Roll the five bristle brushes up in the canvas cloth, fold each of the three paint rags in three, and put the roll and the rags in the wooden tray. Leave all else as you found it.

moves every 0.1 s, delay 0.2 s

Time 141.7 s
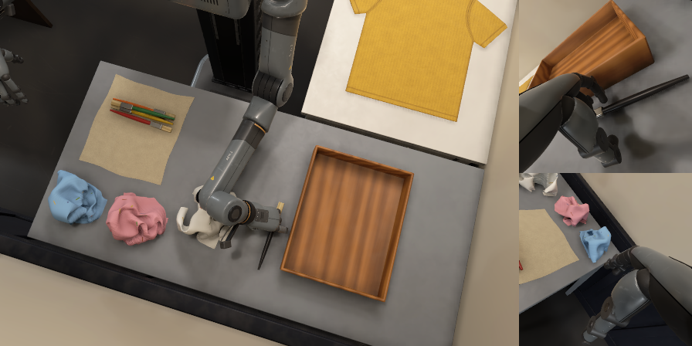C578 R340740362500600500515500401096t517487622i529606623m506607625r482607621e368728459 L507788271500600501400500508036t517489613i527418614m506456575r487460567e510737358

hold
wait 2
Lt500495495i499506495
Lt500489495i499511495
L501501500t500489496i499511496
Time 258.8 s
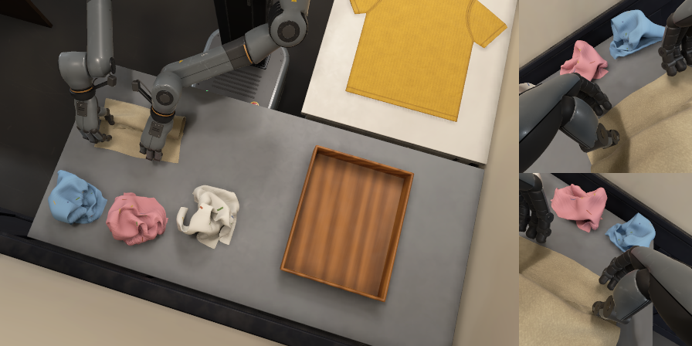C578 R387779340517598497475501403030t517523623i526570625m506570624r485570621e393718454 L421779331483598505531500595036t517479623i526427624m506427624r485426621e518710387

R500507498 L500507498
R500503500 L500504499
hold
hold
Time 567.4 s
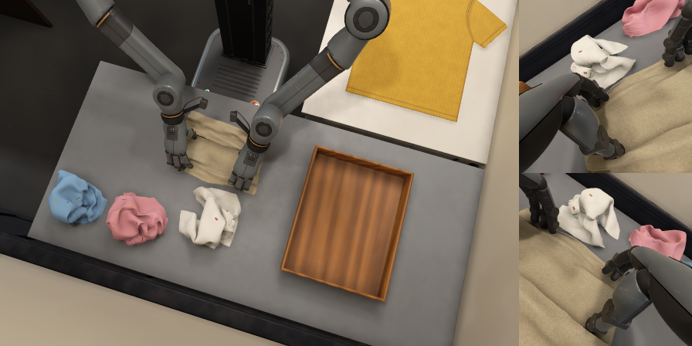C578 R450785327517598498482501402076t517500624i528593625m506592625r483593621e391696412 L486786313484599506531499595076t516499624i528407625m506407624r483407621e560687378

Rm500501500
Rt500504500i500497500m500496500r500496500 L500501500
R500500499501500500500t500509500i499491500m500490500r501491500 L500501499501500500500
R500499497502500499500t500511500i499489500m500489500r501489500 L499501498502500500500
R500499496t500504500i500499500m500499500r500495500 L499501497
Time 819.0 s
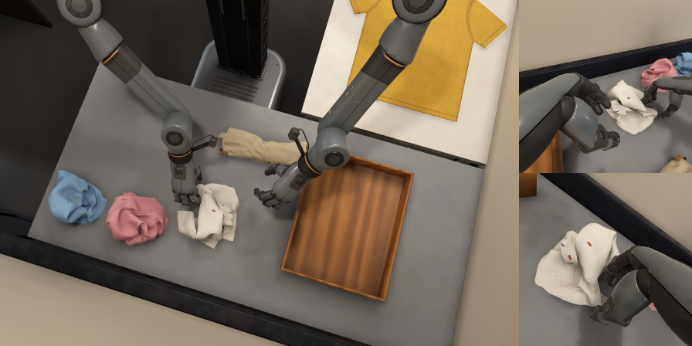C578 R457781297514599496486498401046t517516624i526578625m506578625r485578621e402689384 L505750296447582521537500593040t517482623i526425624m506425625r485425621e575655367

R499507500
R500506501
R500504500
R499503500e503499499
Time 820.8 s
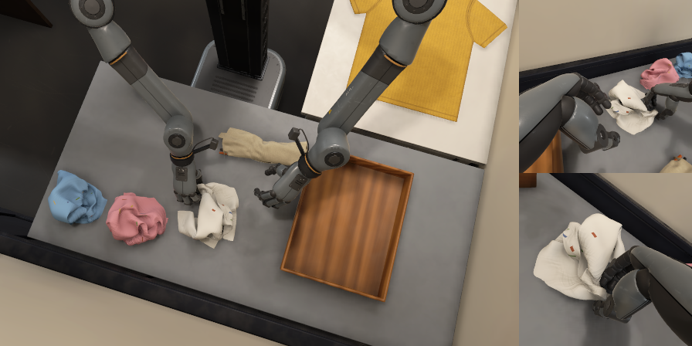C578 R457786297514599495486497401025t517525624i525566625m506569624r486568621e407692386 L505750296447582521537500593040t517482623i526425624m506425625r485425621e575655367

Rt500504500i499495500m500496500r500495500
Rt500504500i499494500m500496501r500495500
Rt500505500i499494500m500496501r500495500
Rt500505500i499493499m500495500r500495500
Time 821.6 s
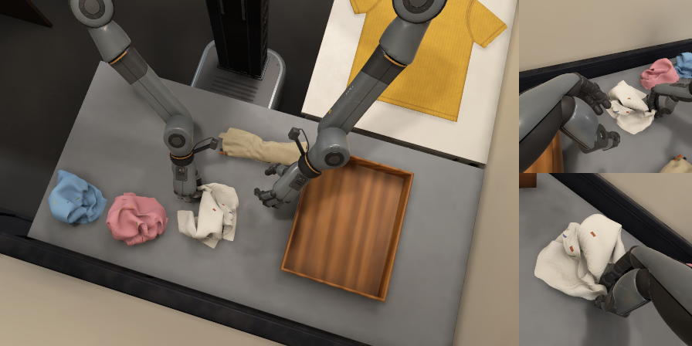C578 R457786297513599495486497401007t517534624i524554625m506559625r487556621e407692386 L505750296447582521537500593040t517482623i526425624m506425625r485425621e575655367

R500502501500500500500t500503499m500494499r500495500
Ri500497499m500493499
Rt500506498i500497499m500498499
Rt501517495i499493497m500497498
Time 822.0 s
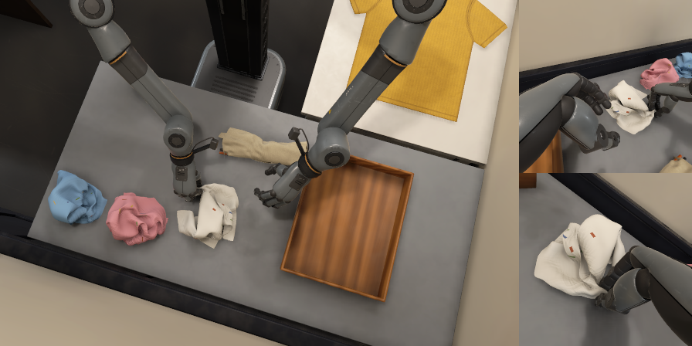C578 R457786297513599495486497401003t517534625i524551625m506556625r487549621e407692386 L505750296447582521537500593040t517482623i526425624m506425625r485425621e575655367

Rt503527491i499488495m500494496
Rt504533487i499485493m500492496
hold
hold
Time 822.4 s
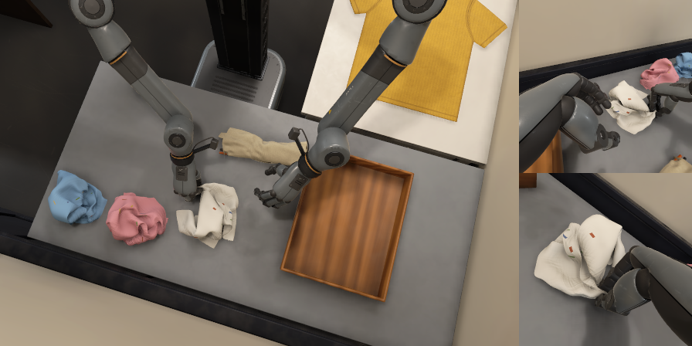C578 R457786297513599495486497401002t516534625i524549624m506556625r487548621e407692386 L505750296447582521537500593040t517482623i526425624m506425625r485425621e575655367

L500500500
Rm500491496
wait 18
R500499501
R499496501
R498492501i499484493
R497489502t503525491i499488495m500494497
R498487502t502518495i499492497m500497499
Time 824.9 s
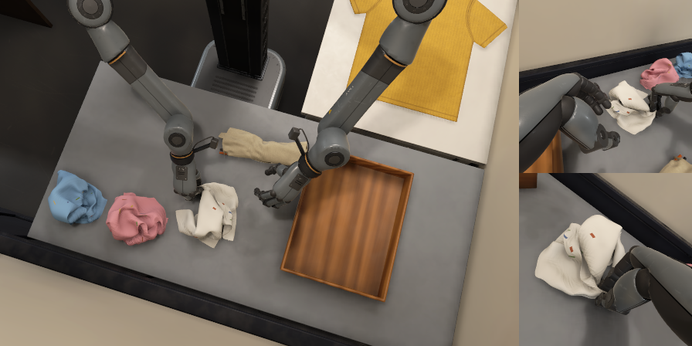C578 R457785298513599495486497401000t516535625i524549624m506554625r487548621e406692386 L505750296447582521537500593040t517482623i526425624m506425625r485425621e575655367

R498486502
R498486502
R498487502m500497499
R498488502i499490496
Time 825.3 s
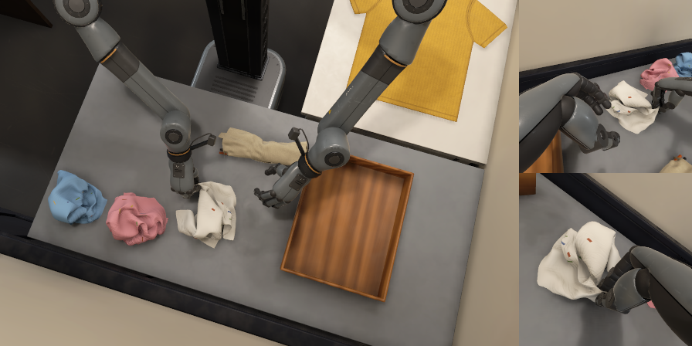C578 R455780298513599495485497401000t516536625i524550625m506553624r487548621e400689385 L505750296447582521537500593040t517482623i526425624m506425625r485425621e575655367

R497488502t502518494e490490497
R498490502e492491497
R499493501
R500497501
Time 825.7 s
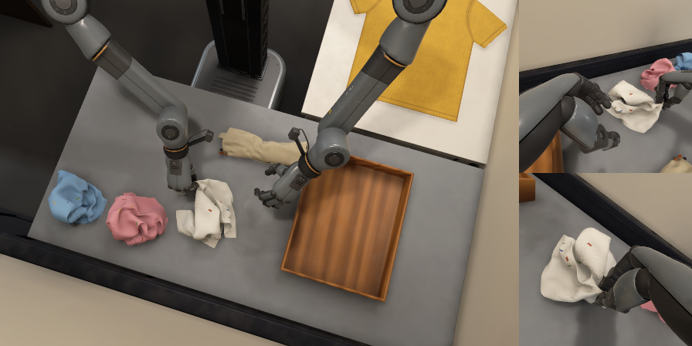C578 R455774299513599495486497401000t516536625i524551625m506552624r487548621e395685384 L505750296447582521537500593040t517482623i526425624m506425625r485425621e575655367

hold
hold
hold
hold
hold
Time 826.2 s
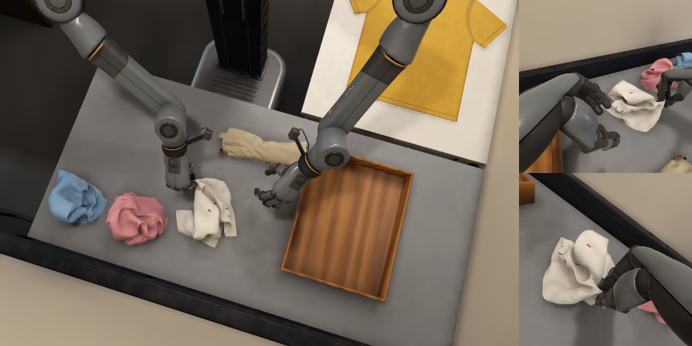C578 R454772300513599495486497401000t516536625i524550625m506552624r487548621e394684383 L505750296447582521537500593040t517482623i526425624m506425625r485425621e575655367

R500494500499501499500
R501486500
R501477501498501498500
R501471501496501497500e483487499
R501467501496501497500
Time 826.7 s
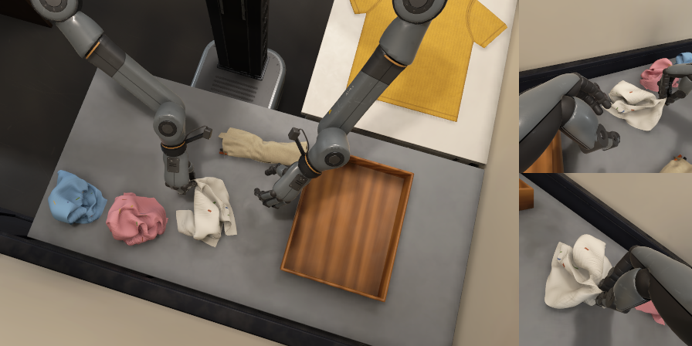C578 R455768300514599494485496401000t516536625i524550625m506552624r487548621e392683383 L505750296447582521537500593040t517482623i526425624m506425625r485425621e575655367

R501467501497501497500t503519494i499489496
R502467500496501497500t503518494i499490496
R502466500496501497500
R501466501496501497500e486485501
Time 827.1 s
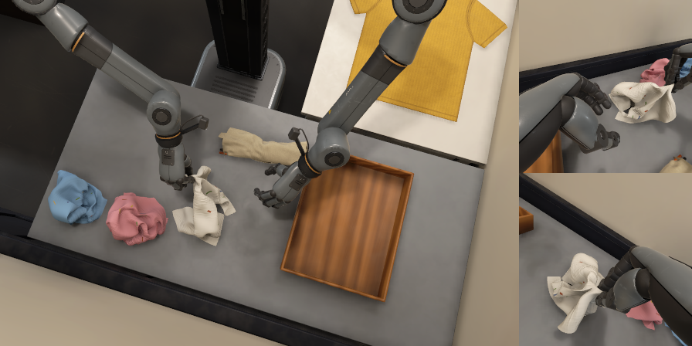C578 R455754300519597488483491402000t516536625i524551625m506552624r487548621e385677383 L505750296447582521537500593040t517482623i526425624m506425625r485425621e575655367

R501467501496501497500
R501468502495501496500
R500467502495501496500
R499467502494501496500e487490505
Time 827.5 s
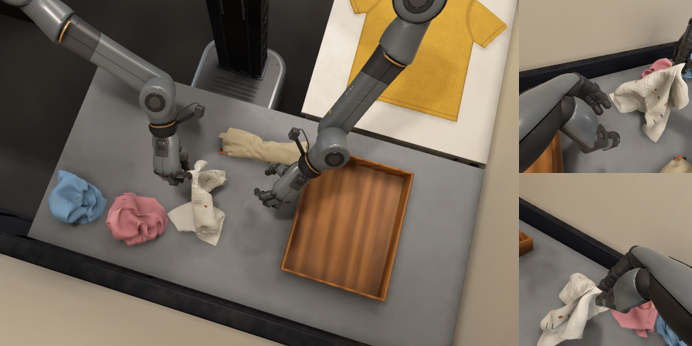C578 R456741300522596482481486403000t516536625i524550625m506552624r487548621e379672384 L505750296447582521537500593040t517482623i526425624m506425625r485425621e575655367

R500466502494500495500e487490505
R500467502494500495500e488491505
R500467502493501495500
R500467502493501495500
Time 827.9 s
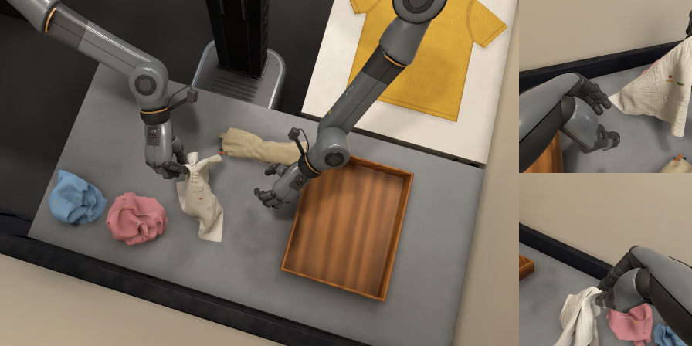C578 R456724301530591472478478405000t516536625i524550625m506552624r487548621e373668386 L505750296447582521537500593040t517482623i526425624m506425625r485425621e575655367

R500468502494500495500
R500468502494500496500e492492504
R500469501494501496500t503521493i499489496m500496498e493491503
R500476501495501496500t503519494i499490496m500497498
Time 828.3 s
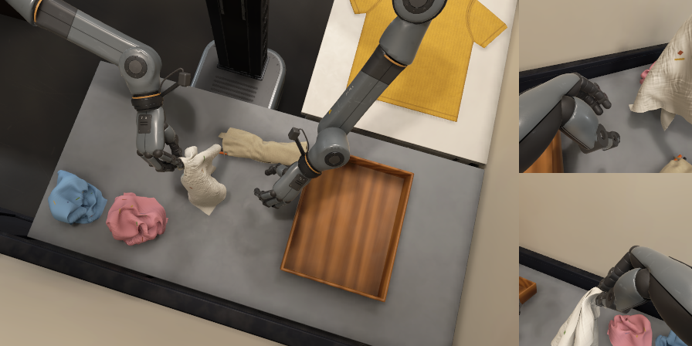C578 R456711301535586464476471407000t516536625i524550625m506552624r487548621e368666389 L505750296447582521537500593040t517482623i526425624m506425625r485425621e575655367

R500484501497500497500t503518494
R500492501m500497499
R499497500499500500500
hold
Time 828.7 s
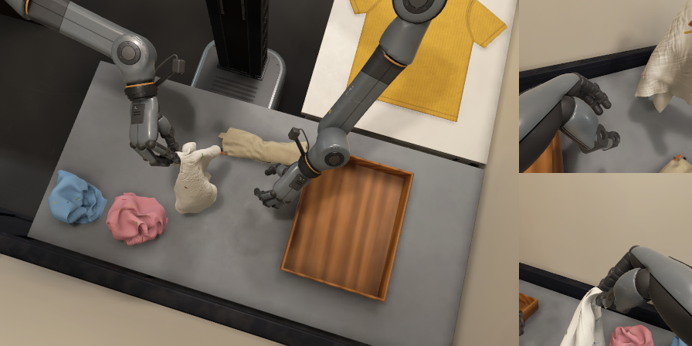C578 R456700302540581458473466410000t516536625i524551625m506552624r487548621e366664390 L505750296447582521537500593040t517482623i526425624m506425625r485425621e575655367

hold
hold
hold
hold
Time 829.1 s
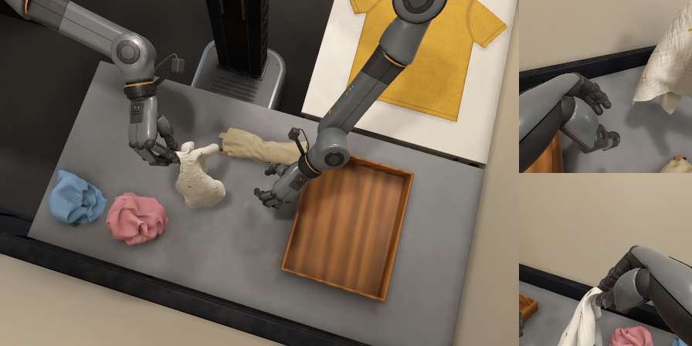C578 R456700301540581457473465410000t516536625i524550625m506552624r487548621e365664391 L505750296447582521537500593040t517482623i526425624m506425625r485425621e575655367

hold
hold
hold
hold
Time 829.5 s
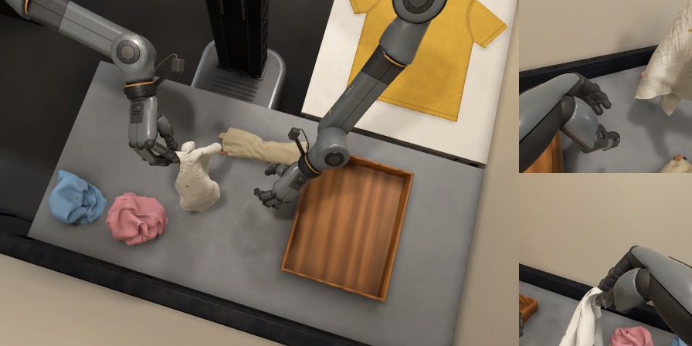C578 R456700301540581457473466410000t516536625i524550625m506552624r487548621e365664391 L505750296447582521537500593040t517482623i526425624m506425625r485425621e575655367

hold
hold
hold
hold
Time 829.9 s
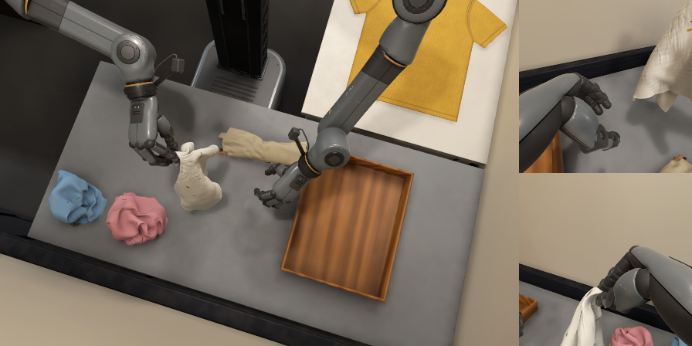C578 R456700301540581457473466410000t516536625i524550625m506552624r487548621e365664391 L505750296447582521537500593040t517482623i526425624m506425625r485425621e575655367

hold
hold
hold
hold
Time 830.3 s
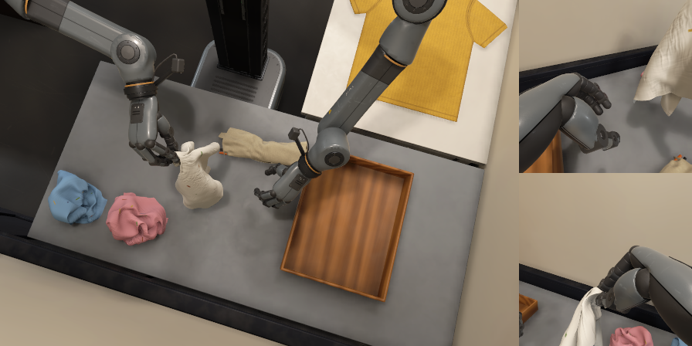C578 R456700301540581457473466410000t516536625i524550625m506552624r487548621e365664391 L505750296447582521537500593040t517482623i526425624m506425625r485425621e575655367

hold
hold
hold
hold
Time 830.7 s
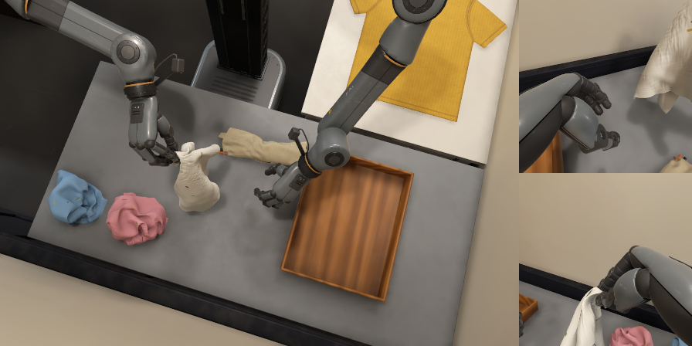C578 R456700301540581457473465410000t516536625i524550625m506552624r487548621e365664391 L505750296447582521537500593040t517482623i526425624m506425625r485425621e575655367

hold
hold
hold
hold
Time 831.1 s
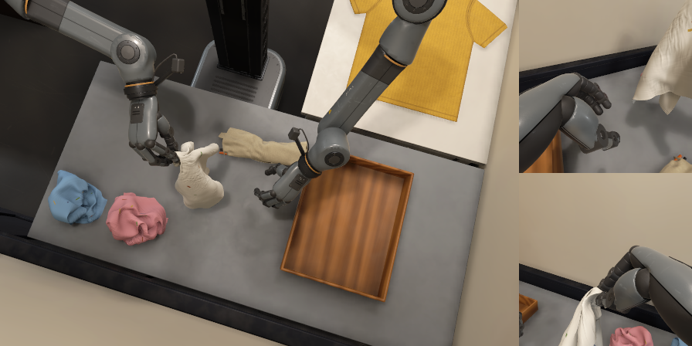C578 R456700301540581457473465410000t516536625i524550625m506552624r487548621e365664391 L505750296447582521537500593040t517482623i526425624m506425625r485425621e575655367

hold
hold
hold
R500498501 L499500500501499501500t500502500i500498500m500497500r500498500
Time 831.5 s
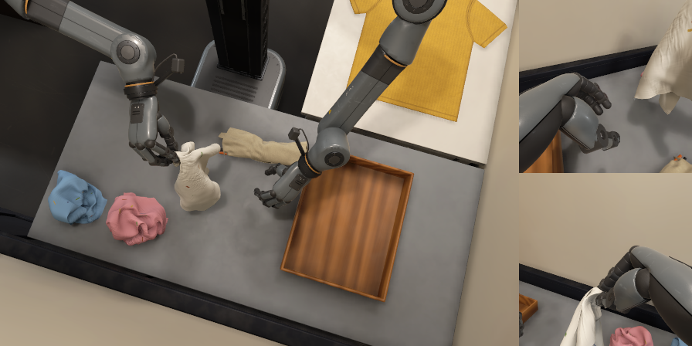C578 R456700301540581457473465410000t516536625i524550625m506552624r487548621e365664391 L505750296447582521537500593040t517482623i526425624m506425625r485425621e575655367

R500496501 L497500499501498503500t500508500i501492500m500492500r499492500
R500493501 L494500497501497505500m500492500
R501490502 L492500496501495507500
R502487503 L489499496501494509500t500502500
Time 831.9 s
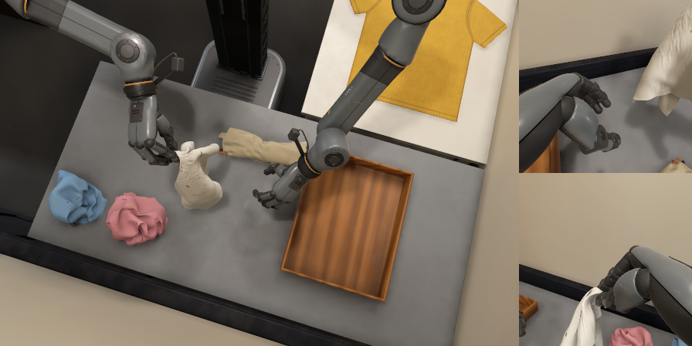C578 R456699302539581457473465410000t516536625i524550625m506552624r487548621e365663391 L504750295444580520535500594050t517486624i527420625m506420625r484420621e575656367

R501485503 L487499496501493510500
R501483503e498488499 L487499494502492511500
R501482504e498487499 L486500494502492512500
R501482504e498488499 L485500494502491512500
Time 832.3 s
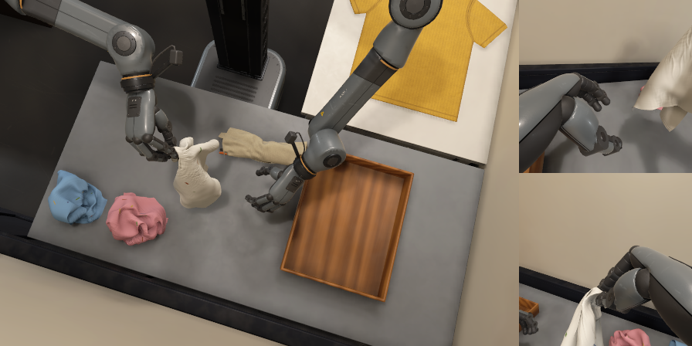C578 R456693303539581457473466410000t516536625i524550625m506552624r487548621e365661391 L499750293432571516525503597056t516490623i527417624m506417625r484417621e576662369

R501482503 L485500494502491512500
R501482503 L486499494501491512500
R501482504 L486500494501491512500
R501483504 L486500494502492512500
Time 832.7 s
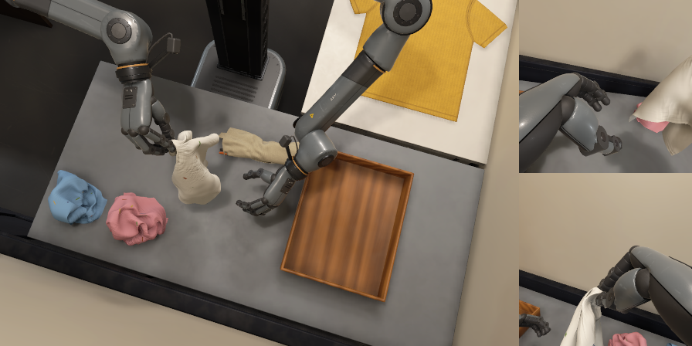C578 R457685304539581457473465410000t516536625i524550625m506552624r487548621e364656390 L492749290418557508512503599056t516490623i527417624m506417625r484417621e575673372

R501484503 L486500494502493512500
R501487502 L487500495501493510500
R500489502 L490500497501494507500
R500492502e500492499 L494500498501496505500
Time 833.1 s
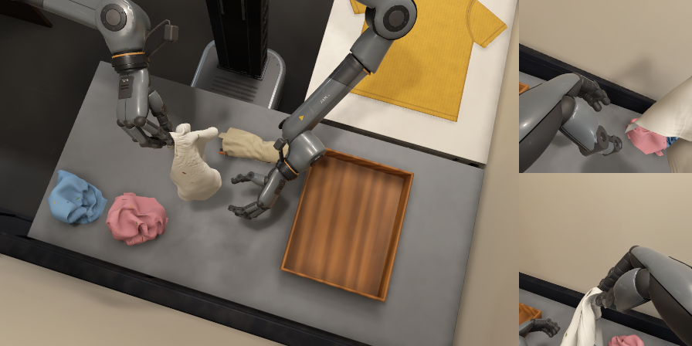C578 R457678306539581457474465410000t516536625i524550625m506552624r487548621e363652390 L486748287409541499500501600056t516490623i527417624m506417625r484417621e571685376

R501494502 L496500499501498503500
L498500500500499502500
L499499500
hold
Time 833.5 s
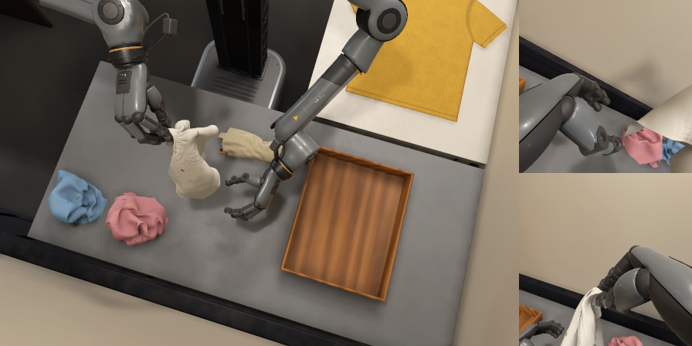C578 R458675306539581457474465410000t516536625i524550625m506552624r487548621e363650390 L483748286406535495494500600056t516490623i527417624m506417625r484417621e569692380

hold
L500500500
hold
hold
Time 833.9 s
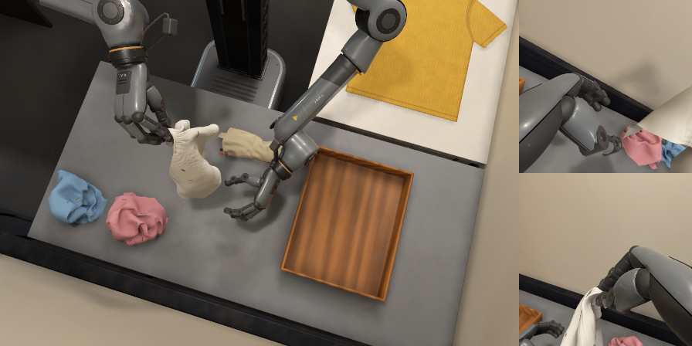C578 R458675306539581457474465410000t516536625i524550625m506552624r487548621e363649390 L483748286406534494494500600056t516490623i527417624m506417625r484417621e569692380

hold
hold
hold
hold
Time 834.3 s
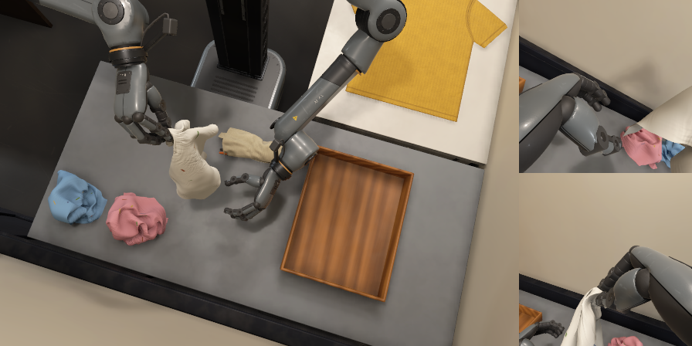C578 R458675306539581457474465410000t516536625i524550625m506552624r487548621e363649390 L483748286406534494494500600056t516490623i527417624m506417625r484417621e569692380

L496501500t500497500i500502500m500502500r500502500
L492503500t500494500i500505500m500505500r500505500
L487504500m500505500
L484505500t500495500i500505500m500505500r500505500
L482507499t501500500i500501500m500501500r500504500
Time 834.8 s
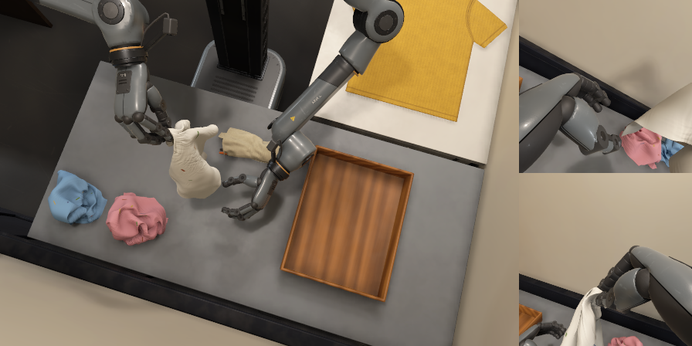C578 R458675306539581457474465410000t516536625i524550625m506552624r487548621e363649390 L481749286406534494494500600050t517486624i527420624m506420625r484420621e568694380

L482507499t501494500i500504500m500502500
L481506499t500499500i500502500m500502500
L482506499t500494500i500503500m500503500
L482506499t501486498i499508499m500506499
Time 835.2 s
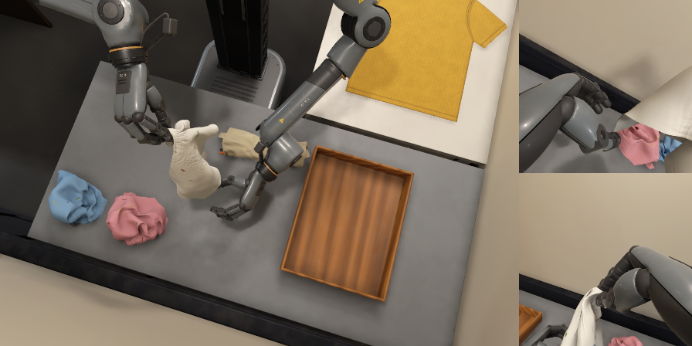C578 R458675306539581457473465410000t516536625i524550625m506552624r487548621e363649390 L473752285406534494494500600042t517482624i526424625m506423625r485424621e562699380

L483506499t500501500i500500501m500501500
L486505500i500498500m500499500
L491503500
L495501500
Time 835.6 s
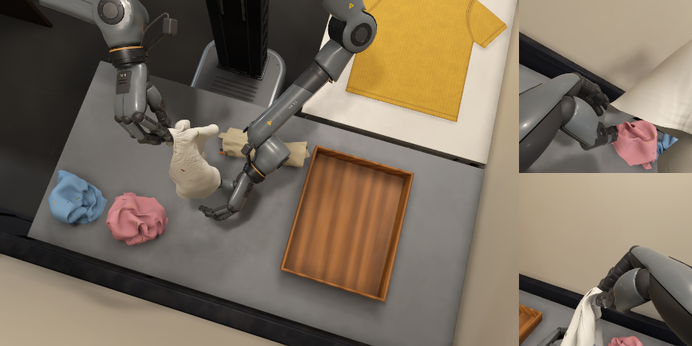C578 R458675306539581457474465410000t516536625i524550625m506552624r487548621e363649390 L466754285406534494494500600029t518474623i526429624m506428624r485424621e555704379

hold
hold
hold
Lt500497500i500502500m500503500r500504500
Lt500495500i500504500m500505500r501506500
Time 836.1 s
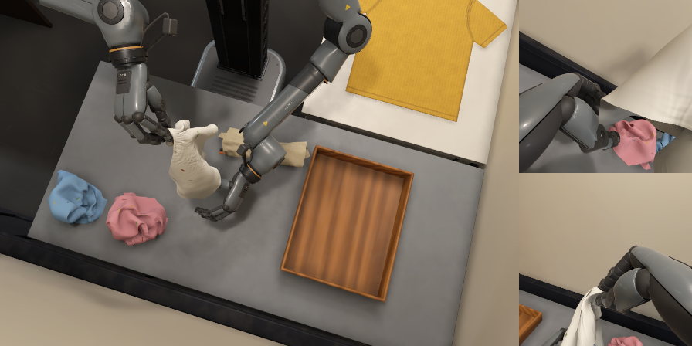C578 R458675306539581457474465410000t516536625i524550625m506552624r487548621e363649390 L463755285406534494494500600040t517482624i526425624m506425625r485424621e553706380

Lt500495500m500505500
Lt500496500i500504500m500505500r501506500
Lt500496500i500504500m500505500r501506500
Lt500496500i500504500m500505500r501506500
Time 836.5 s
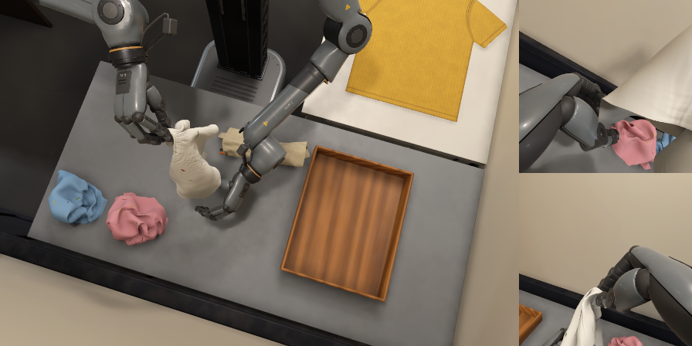C578 R458675306539581457474465410000t516536625i524551625m506552624r487548621e363649390 L463755285406534494494500600031t517477624i526429624m506430625r485430621e553706380

Lt500496500i500504500m500505500r501506500
Lt500496500i500504500m500505500r501506500
Lt500496500i500504500m500505500r501506499
Lt500496500i500504500m500505500r501506499
